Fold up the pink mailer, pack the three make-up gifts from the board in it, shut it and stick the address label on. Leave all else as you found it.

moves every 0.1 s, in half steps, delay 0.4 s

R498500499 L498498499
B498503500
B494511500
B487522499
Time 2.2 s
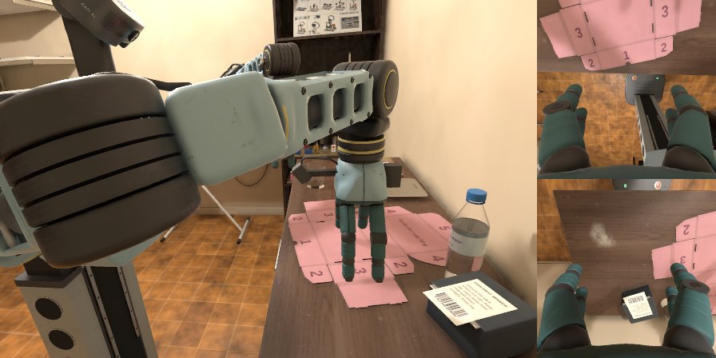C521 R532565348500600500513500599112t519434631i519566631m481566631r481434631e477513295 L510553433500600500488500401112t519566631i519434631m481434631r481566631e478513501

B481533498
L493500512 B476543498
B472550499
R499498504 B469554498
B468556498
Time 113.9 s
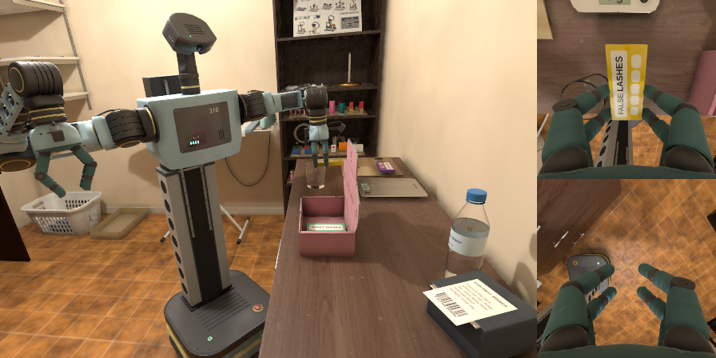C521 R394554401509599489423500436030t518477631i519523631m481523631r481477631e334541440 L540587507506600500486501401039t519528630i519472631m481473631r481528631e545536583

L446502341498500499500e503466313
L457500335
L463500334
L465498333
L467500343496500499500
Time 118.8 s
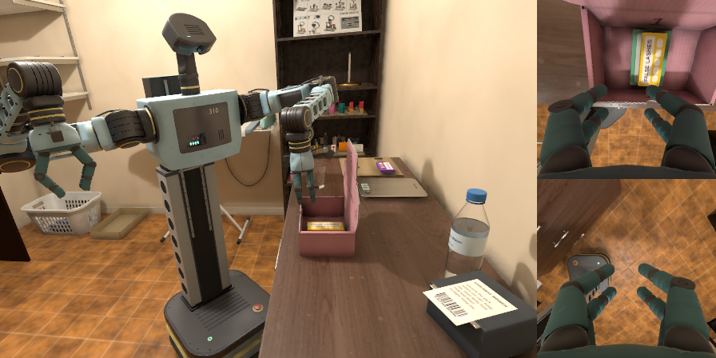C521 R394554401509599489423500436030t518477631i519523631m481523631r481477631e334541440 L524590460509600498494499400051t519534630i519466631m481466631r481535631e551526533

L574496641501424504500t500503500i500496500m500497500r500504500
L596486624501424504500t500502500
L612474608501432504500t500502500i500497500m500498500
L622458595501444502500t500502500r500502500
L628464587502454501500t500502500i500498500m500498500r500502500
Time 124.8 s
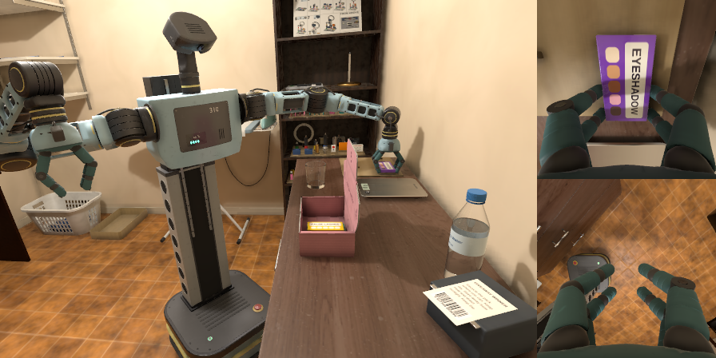C521 R394554401509599489423500436030t518477631i519523631m481523631r481477631e334541440 L619611552500600503599500486053t519534630i519465631m481466631r481535631e549539576

L456404478500512500500
L428396461502528499500
L404404445501546498500
L384428434501554498500
L371458426502554499500
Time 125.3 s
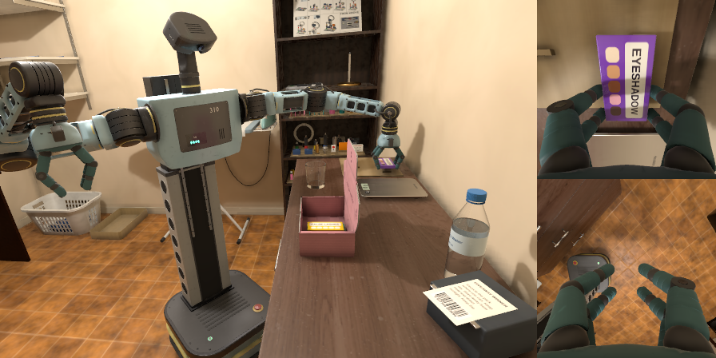C521 R395554401509599489423500436030t518477631i519523631m481523631r481477631e334541440 L617602550500600502599500484053t519534630i519465631m481466631r481535631e547537579

L362480422502550499500e471514536
Re499496502 L359492419501546502500e478514525
L356496418501544502500e488510514
L356494418501542502500e497504503
L357486422501542502500
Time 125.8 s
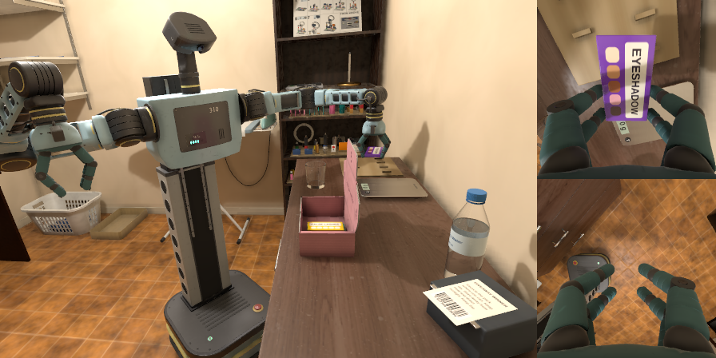C521 R394554401509599489423500436030t518477631i519523631m481523631r481477631e334541440 L595589537504600503588498453053t519534630i519465631m481466631r481535631e540538591

L360472423501542502500
L362468422501542502500
L362476422501542502500
L361498420501542502500
L366524421501544502500
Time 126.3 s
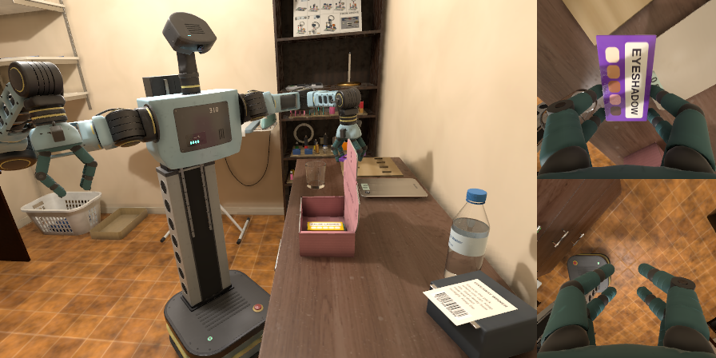C521 R394554401509599489423500436030t518477631i519523631m481523631r481477631e334540440 L567587521506600503571498429053t519534630i519465631m481466631r481535631e539539592

L370534416501550502500e547468407
L378528405501556502500
L393516388502564499500
L412506372502566499500
L430502358500562500500
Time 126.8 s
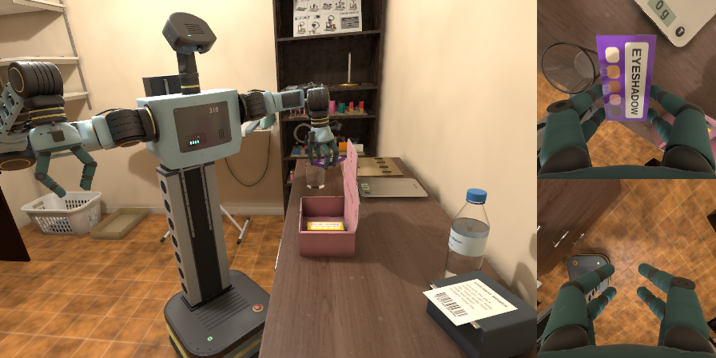C521 R394554401509599489423500436030t518477631i519523631m481523631r481477631e334540440 L541587505507600502547499412053t519534630i519465631m481466631r481535631e547535579

L446500349500550500500e503472328
L456502346498536501500e486480335
L463500342498528501500e471486342
L467500341498522501500e459494349
L467500341498520501500
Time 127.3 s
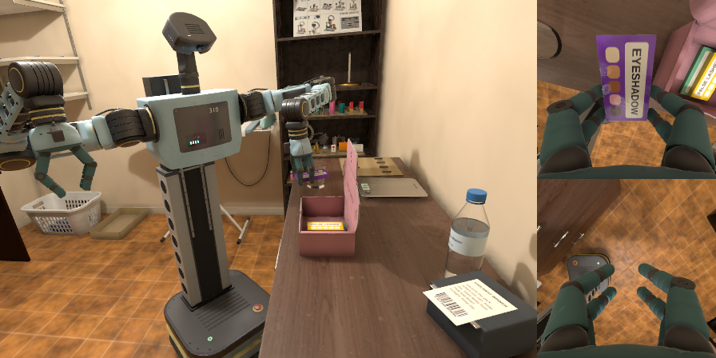C521 R394554401509599489423500436030t518477631i519523631m481523631r481477631e334540441 L524589479509600501507501400053t519534630i519465631m481466631r481535631e553527547

L472500366498516501500
L481500416
L490500461496506501500
hold
L498500501
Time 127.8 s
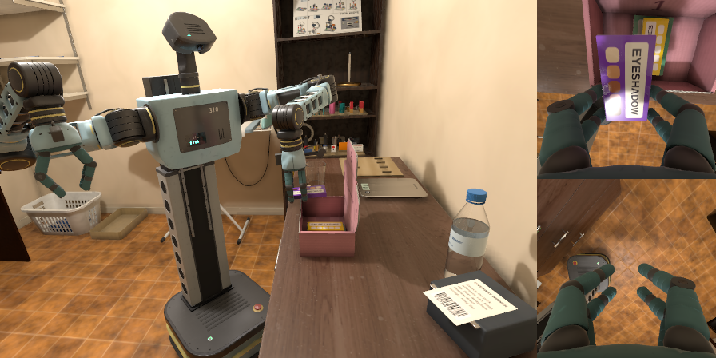C521 R394554401509599489423500436030t518477631i519523631m481523631r481477631e334540441 L517589448509600501491502400053t519534630i519465631m481466631r481535631e545525517

hold
hold
hold
hold
L501500504
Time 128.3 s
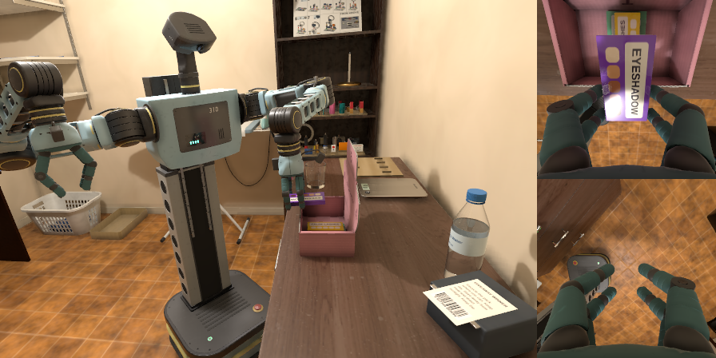C521 R394554401509599489423500436030t518477631i519523631m481523631r481477631e334540441 L516589443508600499488500401053t519534630i519465631m481466631r481535631e543526513

L503500503499500498500
hold
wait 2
L534498500
L566500497
L582512494
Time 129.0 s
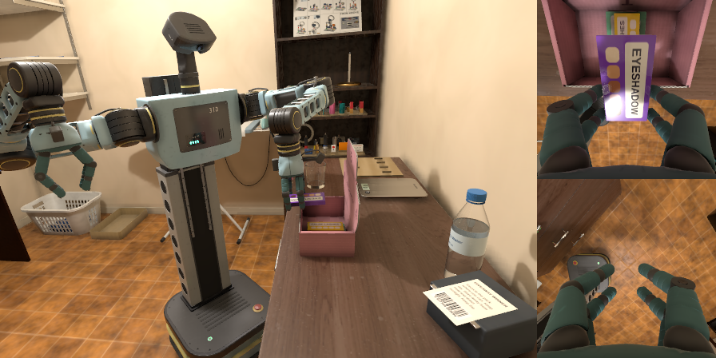C521 R394554401509599489423500436030t518477631i519523631m481523631r481477631e334540441 L516589443509600499488500401053t519534630i519465631m481466631r481535631e543526513

L572526497
L548544498
L525558501
L513566500
L509564502
L505554503
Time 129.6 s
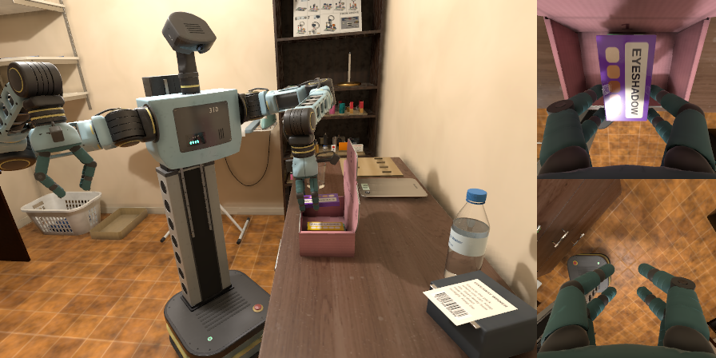C521 R394554401509599489423500436030t518477631i519523631m481523631r481477631e334540441 L527591442509600499488500401053t519534630i519465631m481466631r481535631e545528515

L503542503
L501526504
Lt500493500i500512499m500512498r500488499
L499504502t500498500i500504500m500504500r500496500
Lt500501500i500499500m500499500r500501500
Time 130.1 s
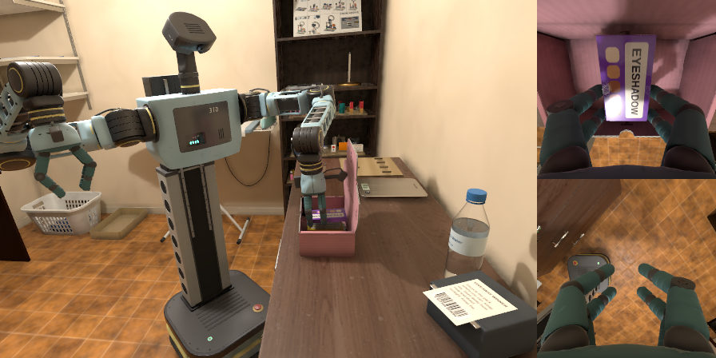C521 R394554401509599489423500436030t518477631i519523631m481523631r481477631e334540441 L531604441509600499488500401053t519534630i519465631m481466631r481535631e545534515

Lt500503500i500497500m500497500r500503500
Lt500504500i500496500m500496500r500504500
L501498502
Lm500497500
Lt500501500
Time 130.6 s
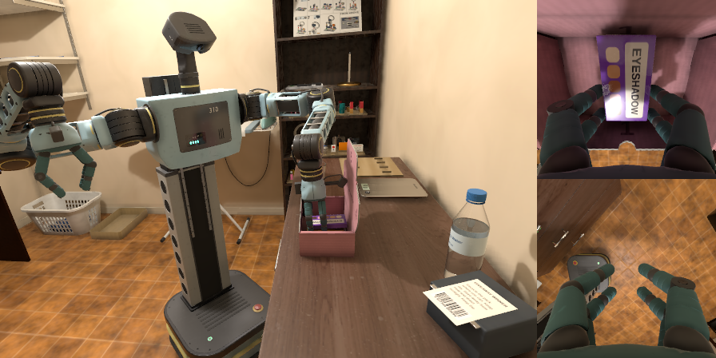C521 R394554401509599489423500436030t518477631i519523631m481523631r481477631e334540441 L531607442509600499488500401056t519536631i519464631m481464631r481536631e545535514

Lt500501500
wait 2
R553494503499486498500 L501496502t500504500i500496500m500497500r500504500
R607488503497470497500 L499488502
R654484504496458495500 L499454502t500503500m500497500
R673482505496454495500 L495418504
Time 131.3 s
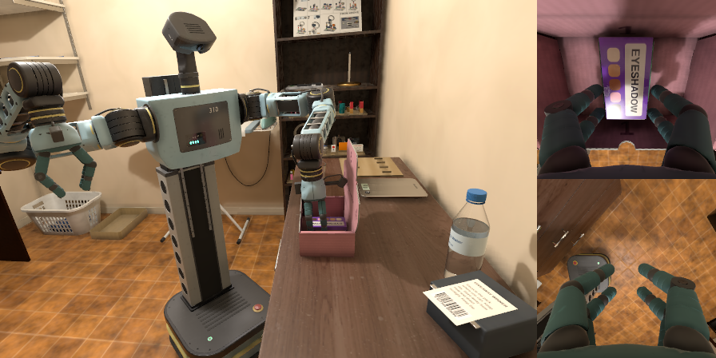C521 R394554401509599489423500436030t518477631i519523631m481523631r481477631e334540441 L531607441509600499488500401063t519540631i519461631m481460631r481539631e545535514

R675482506498454492500 L483388505
R675482506498454492500t500501500i500499500m500499500 L471378507500504500500t500499500i500501500m500501500r500499500e493440504
R673482507498452492500e626450425 L481390512498524499500t500495500i500506500m500506500r500494500e498446513
R675482506495452491500 L498408515497548497500i500504500m500505500r500495500e506462525
R677482505495452491500 L516422518495568497500t500495500i500505500r500495500e513476536
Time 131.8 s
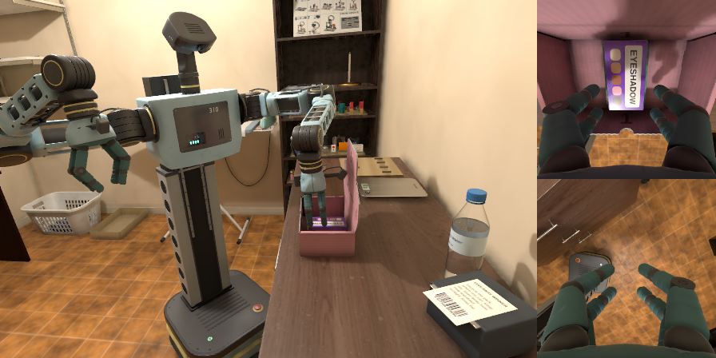C521 R421552400514599491441501419030t518477631i519523631m481523631r481477631e347532424 L530596441509600499488500401070t519543631i519457631m481458631r481543631e545530516

R677482505495454491500r500501500 L523430520494576495500t500496500i500505500m500505500r500495500e514480540
R677482505495454491500 L525430520494578495500t500496500
R666484504495456491500 L525432520494580493500i500504500m500505500r500496500
R621488506496466493500 L525430520494580493500t500493500i500509499m500510499r500490499
R568492505 L525432520492580494500t500495500i500505500m500505500r500495500
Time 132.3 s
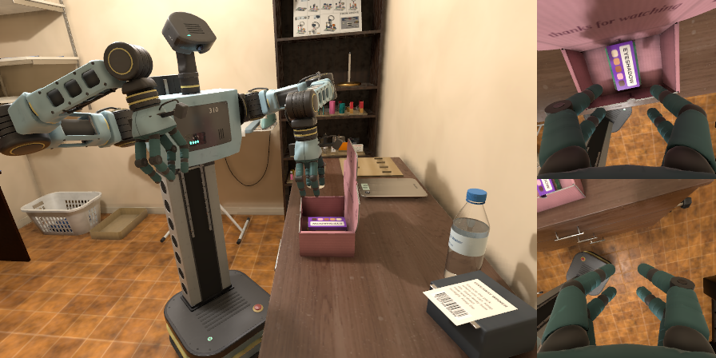C521 R452549400519598495468501405028t518478631i519522631m481522631r481477631e368524412 L529579443510599494463498407060t519538631i519462631m481462631r481538631e546523519

L525430520492580494500t500495500i500505500m500505500r500495500
L522430518494580493500t500498500i500503500m500503500r500497500
L524430518494580493500t500495499i500509498m500509498r500492498
L526432517494580493500t500495500i500505500m500505500r500495500
L526432517494580493500i500505500m500504500r500496500
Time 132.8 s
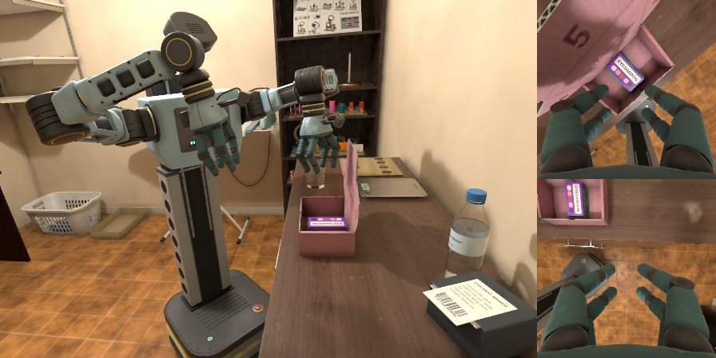C521 R478546401524597498491500400028t518478631i519522631m481522631r481478631e393519409 L534564447507598483416496446044t519530631i519470631m481471631r481530631e549520530

L524434516494576493500t500496501i500503501m500502501r500497501
L516452512494556495500t500499500i500502500m500501500r500499500
Lt500495499i500507499m500507499r500493499
Lt500498500i500503500m500503500r500497500
Lt500494499i500508498m500508498r500492498
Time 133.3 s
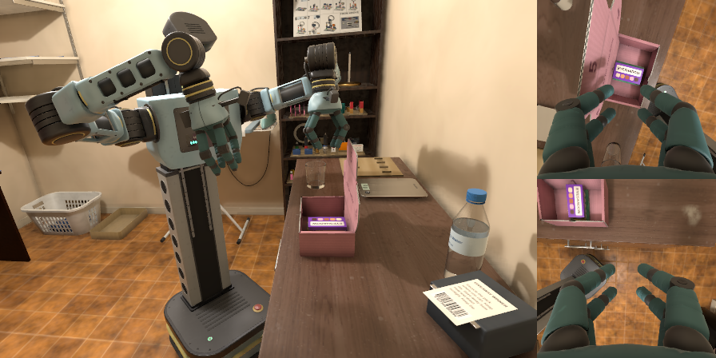C521 R479546400524597498491500400028t518478631i519522631m481522631r481478631e393519409 L540550450500597477400499498032t519525631i519477631m481477631r481523631e550519535

Lt500501501i500497501m500497501r500502501
hold
Li500495501 B500498503
Lt500501500 B501493511
B503485522
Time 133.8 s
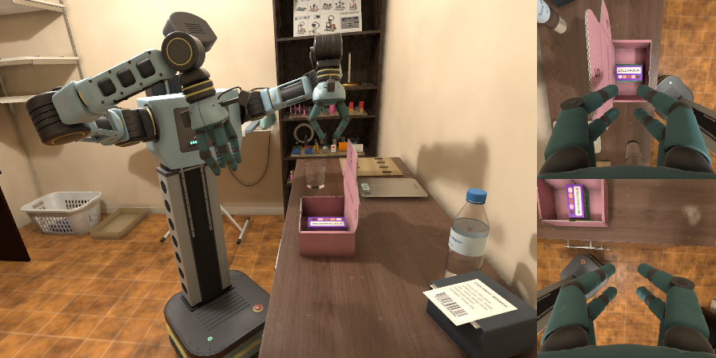C521 R479546400524597498491500400028t518478631i519522631m481522631r481478631e393519409 L541547451497597475401500512021t519520630i519483630m481483630r481517630e550519536

Lr500501500 B504476534
B506469545
B507463555
L496498501 B509458563
B510453570
